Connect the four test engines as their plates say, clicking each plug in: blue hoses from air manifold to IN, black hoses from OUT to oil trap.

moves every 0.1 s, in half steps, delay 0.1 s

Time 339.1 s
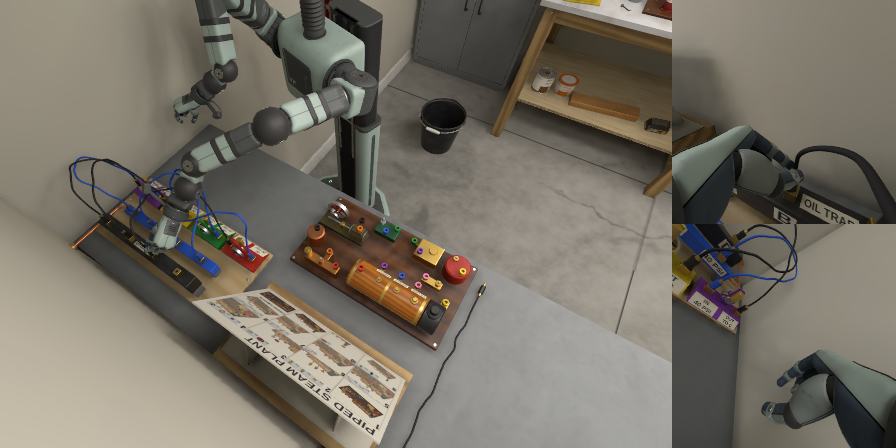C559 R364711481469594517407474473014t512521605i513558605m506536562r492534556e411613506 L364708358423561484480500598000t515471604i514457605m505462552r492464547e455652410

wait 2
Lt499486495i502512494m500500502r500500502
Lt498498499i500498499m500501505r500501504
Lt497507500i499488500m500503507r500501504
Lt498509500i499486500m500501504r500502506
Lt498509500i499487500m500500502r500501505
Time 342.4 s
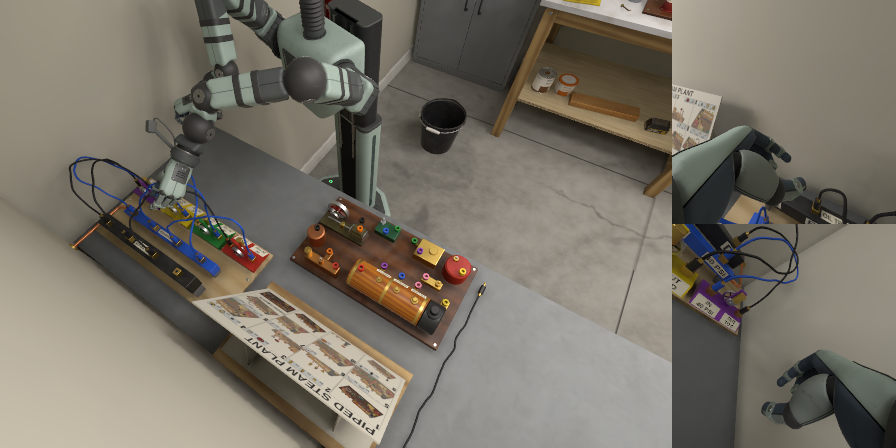C559 R365712480470594516407475472014t512521605i513558605m506536562r492534556e412613505 L386667368423562483478500598014t513479604i513442605m505463562r492466556e481622410

B481536524
B484531521
B492517512
B498506507
B501504514
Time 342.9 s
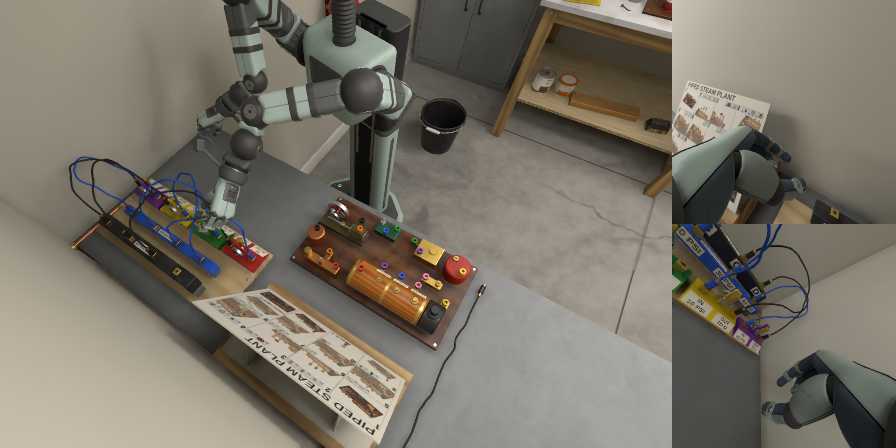C559 R387709463467593515410473466014t512521605i513558605m506536562r492534556e429613493 L417667353424561478472499596014t513479604i513442605m505463562r492466556e504622403

B502510528
B502517542
B501523553
B500527564
B500530571
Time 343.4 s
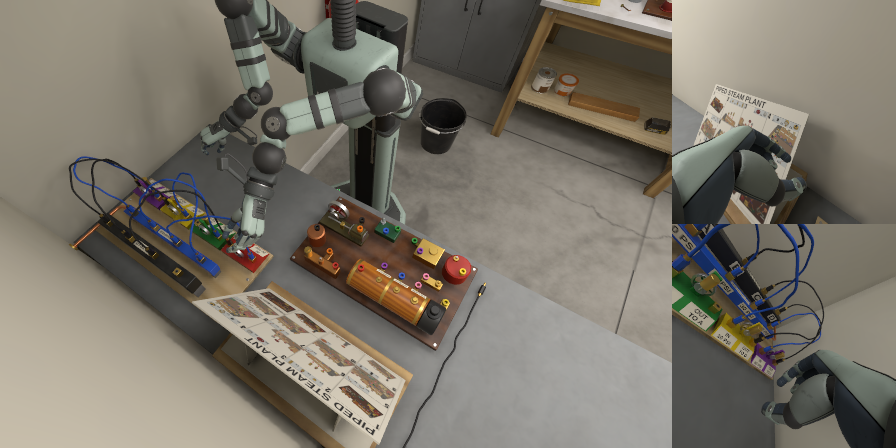C559 R396711441466594509415474454014t512521605i513558605m506536562r492534556e435613479 L441667336428562467458500591014t513479604i513442605m505463562r492466556e520622399

B500531573
B500531575
B500530573
B501529570
B501527564
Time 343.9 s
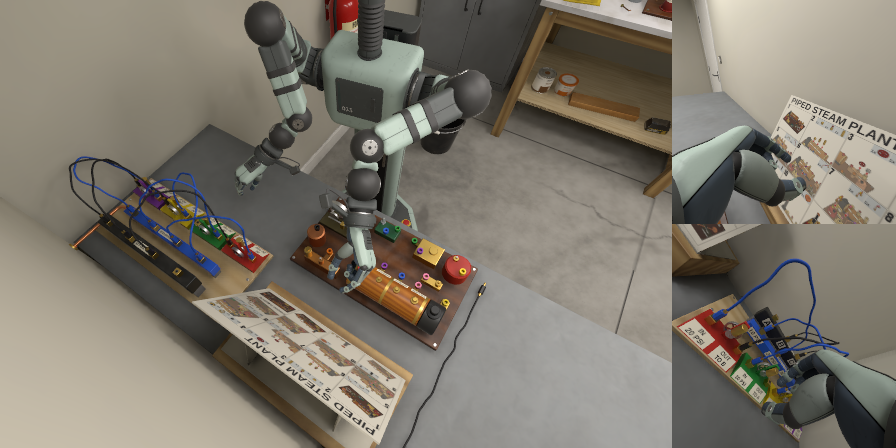C559 R429711403465594500431474432014t512521605i513558605m506536562r492534556e456613450 L500667314440562449435500576014t513479604i513442605m505463562r492466556e560622396

B501523555
B500518544
B500513531
B500507518
B503505508
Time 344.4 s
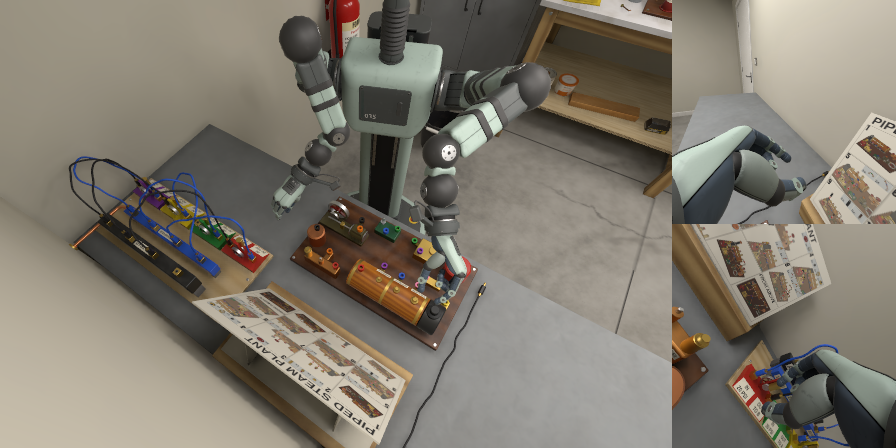C559 R455711384465594494444474422014t512521605i513558605m506536562r492534556e475613433 L540667309449561440423500564014t513479604i513442605m505463562r492466556e588622400

B509512509
B517524516
B523533523
B523532523
B516523517
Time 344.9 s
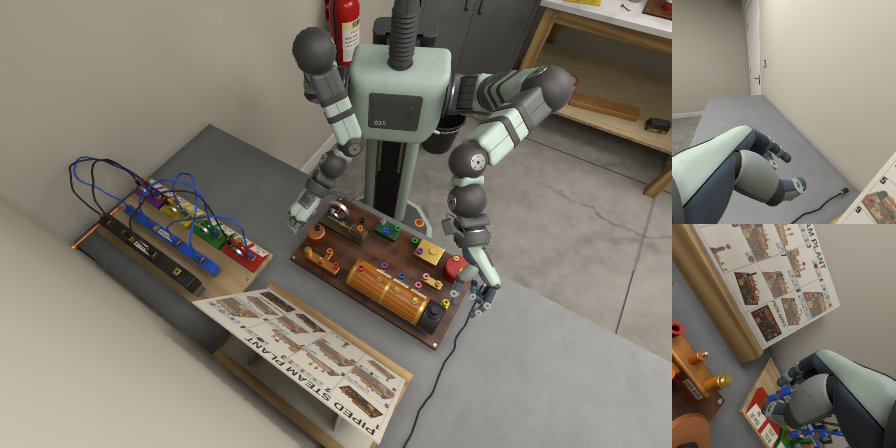C559 R469711370466594492448474418014t512521605i513558605m506536562r492534556e486613422 L558667300453562437420500560014t513479604i513442605m505463562r492466556e600622395

hold
hold
hold
hold
hold
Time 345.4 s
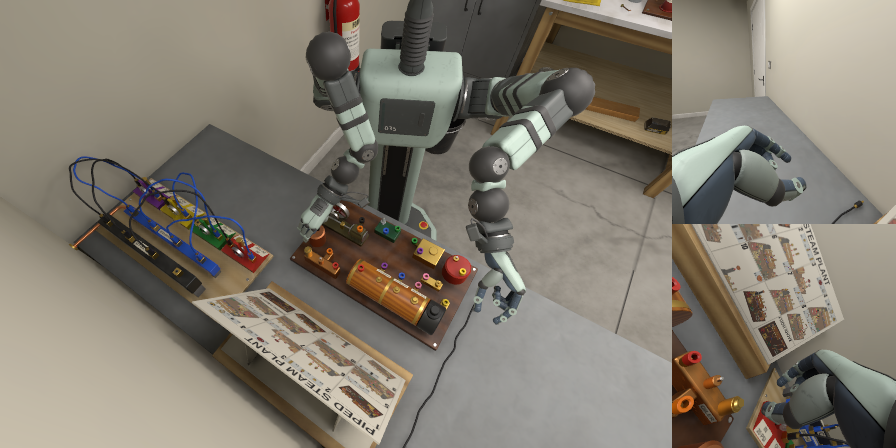C559 R473710368467594491449474418014t512521605i513558605m506536562r492534556e492612416 L563666299454561436419501559014t513479604i513442605m505463562r492466556e607621392

hold
hold
hold
hold
hold
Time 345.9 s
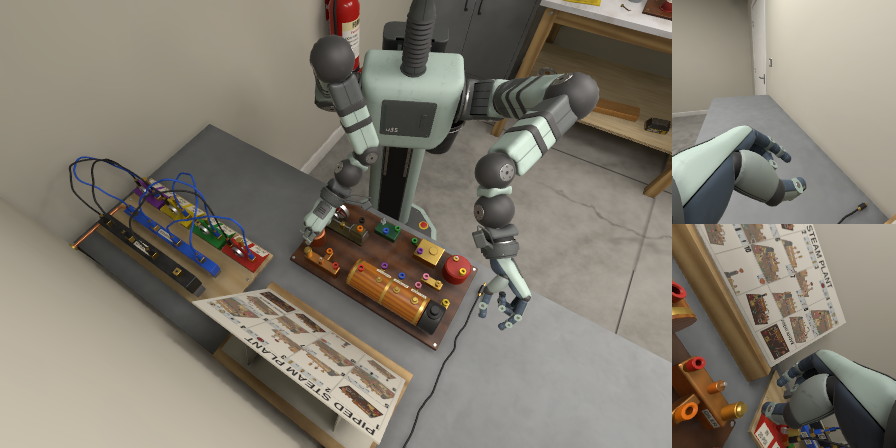C559 R475711366466594491450474417014t512521605i513558605m506536562r492534556e493613416 L566667297454562436419500558014t513479604i513442605m505463562r492466556e607622392

R498498501 L502508506503500497500
R500494500501498502500 L509518511509502495500
R498488504504496505500 L513530521513502491500
R495484507507496505500 L516540531518502487500
R492482509507496505500 L520550538523504483500
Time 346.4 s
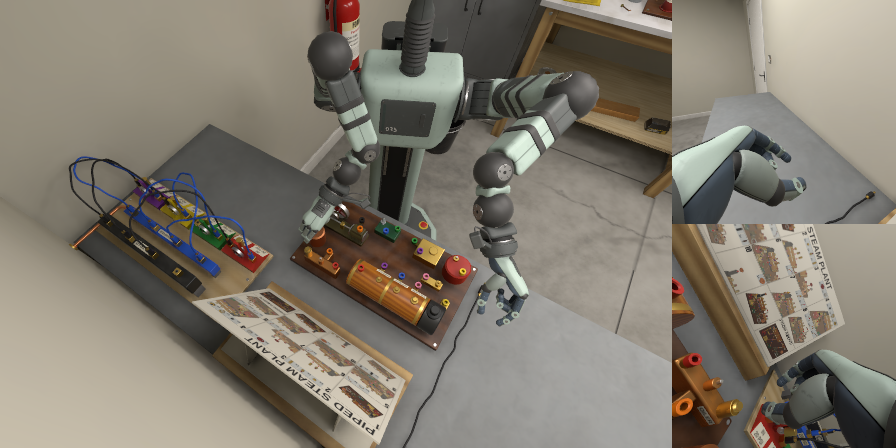C559 R475709366464593493452475416014t512521605i513558605m506536562r492534556e492612417 L568673300457568441419499559014t513479604i513442605m505463562r492466556e608622392

R492480509507494505500 L521554540526506481500
R494480508507494505500 L520554538530506480500
R494482505508494506500 L520552536530504480500
R494482505507494508500 L519552534530504480500
R492482507507494508500 L519552534530504480500
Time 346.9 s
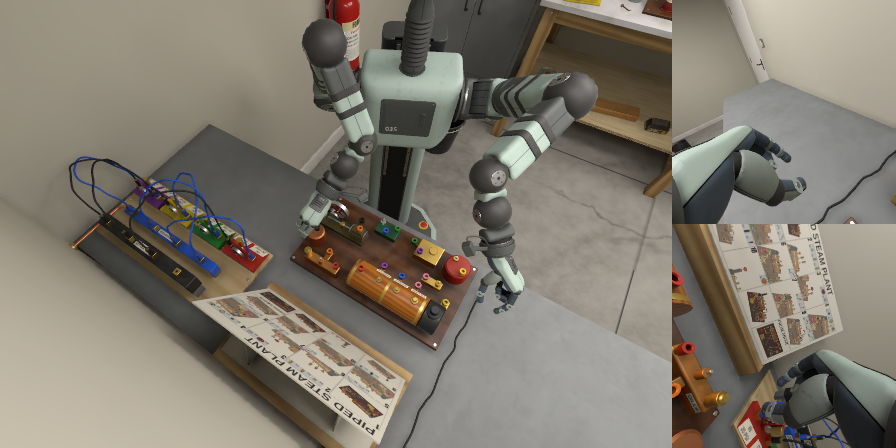C559 R473704368460592497458479412014t512521605i513558605m506536562r492534556e490608421 L574688311469587463422499562014t513479604i513442605m505463562r492466556e607622392

R494482508508494506500 L518552537528504481500
R494480508508494506500 L520556538528506481500
R494480508508494506500 L521558540530506480500
R494480508508494506500 L523560539530504480500
R492480509508494506500 L521560540527504479500
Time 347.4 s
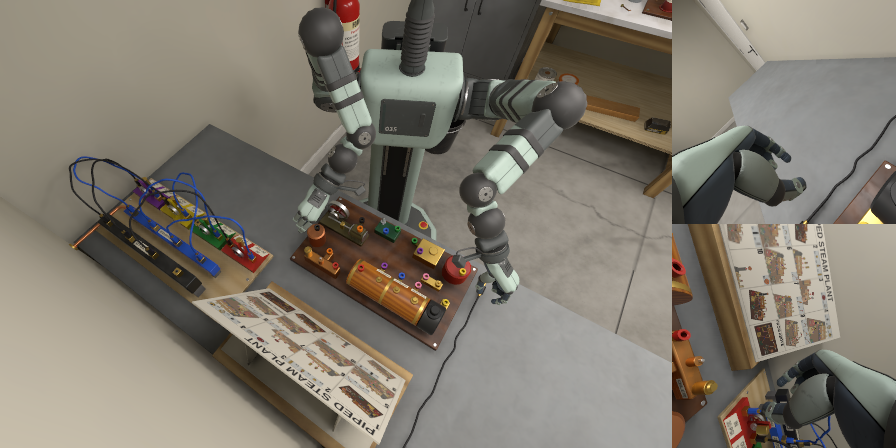C559 R471699369454589501464483408014t512521605i513558605m506536562r492534556e488606426 L580704321486598490424496565014t513479604i513442605m505463562r492466556e603625389

R492480507505494506500 L521562540527504479500e466520485
R494480508505494506500 L521562540528506481500e462522483
R492480509508494506500 L521562540530506480500
R494482508508494506500 L521560537528504481500
R494488505507494505500 L520560536527504482500
